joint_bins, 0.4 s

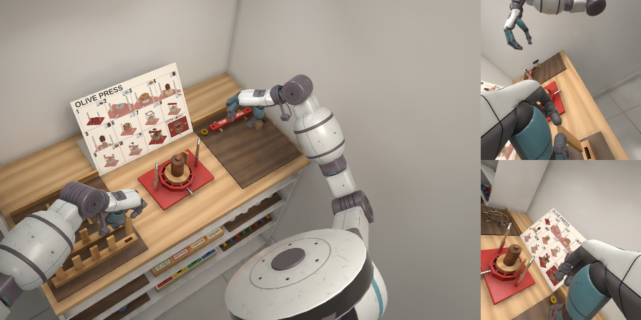R joints 33 48 7 102 72 -84 -23, 655 -453 261, 14 10 -98, 80 57 17, 45, tips 22 25 153, 34 90 155, 9 91 154. L joints 86 49 -87 112 94 -52 -25, 566 49 164, 0 -1 -100, -11 99 -1, 8, tips 24 -37 133, 27 -75 136, 9 -54 79. Torso joints 559. Base. Camera -51 316 1430, 39 -45 -80, -60 -79 15

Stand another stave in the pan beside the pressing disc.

128 128 128 129 128 128 129 97 128 128 128 128 128 128 128 128 128 140 102 123 125 91 136 203 0 128 128 128 128 128 128 128 128 128 128 128 128 128
